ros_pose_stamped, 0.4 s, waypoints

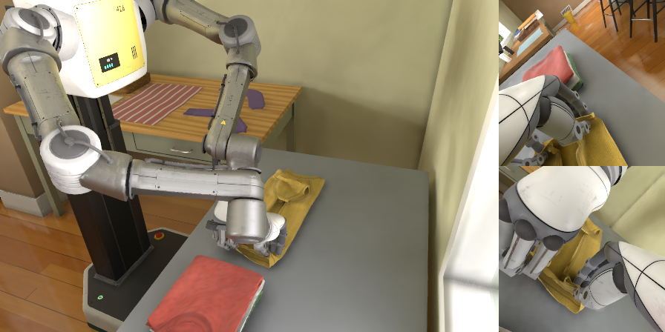R 676 -213 32, 0 9 -100, 0 100 9, 0, tips 18 45 132, 24 62 135, 6 60 134, -11 58 131. L 568 -212 32, 0 8 -100, 0 100 8, 1, tips 18 -46 131, 25 -62 135, 7 -63 134, -11 -60 131. Base. Camera 964 -834 700, -39 76 -53, 90 43 -5
right_pose: {position: {x: 0.6763, y: -0.2127, z: 0.0320}, orientation: {x: -0.001, y: 0.999, z: 0.044, w: 0.000}}
right_gripper: {position: 0.0000}
right_thumb: {thumb_x: 0.0178, thumb_y: 0.0448, thumb_z: 0.1323}
right_index: {index_x: 0.0243, index_y: 0.0617, index_z: 0.1348}
right_middle: {middle_x: 0.0064, middle_y: 0.0600, middle_z: 0.1340}
right_ring: {ring_x: -0.0109, ring_y: 0.0577, ring_z: 0.1310}
left_pose: {position: {x: 0.5681, y: -0.2117, z: 0.0323}, orientation: {x: 0.001, y: -0.999, z: -0.038, w: 0.000}}
left_gripper: {position: 0.0006}
left_thumb: {thumb_x: 0.0180, thumb_y: -0.0456, thumb_z: 0.1314}
left_index: {index_x: 0.0250, index_y: -0.0620, index_z: 0.1345}
left_middle: {middle_x: 0.0067, middle_y: -0.0629, middle_z: 0.1343}
left_ring: {ring_x: -0.0112, ring_y: -0.0600, ring_z: 0.1310}
base: {forward: 0.0000, left: 0.0000, turn_left: 0.000}

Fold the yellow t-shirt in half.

right_pose: {position: {x: 0.6756, y: -0.1979, z: 0.0699}, orientation: {x: -0.001, y: 0.999, z: 0.045, w: 0.000}}
right_thumb: {thumb_x: 0.0177, thumb_y: 0.0553, thumb_z: 0.1283}
right_index: {index_x: 0.0232, index_y: 0.0537, index_z: 0.1318}
right_middle: {middle_x: 0.0063, middle_y: 0.0579, middle_z: 0.1331}
right_ring: {ring_x: -0.0109, ring_y: 0.0575, ring_z: 0.1310}
left_pose: {position: {x: 0.5680, y: -0.1985, z: 0.0702}, orientation: {x: 0.001, y: -0.998, z: -0.057, w: 0.001}}
left_gripper: {position: 0.0000}
left_thumb: {thumb_x: 0.0180, thumb_y: -0.0538, thumb_z: 0.1284}
left_index: {index_x: 0.0240, index_y: -0.0549, index_z: 0.1325}
left_middle: {middle_x: 0.0067, middle_y: -0.0601, middle_z: 0.1332}
left_ring: {ring_x: -0.0112, ring_y: -0.0594, ring_z: 0.1310}
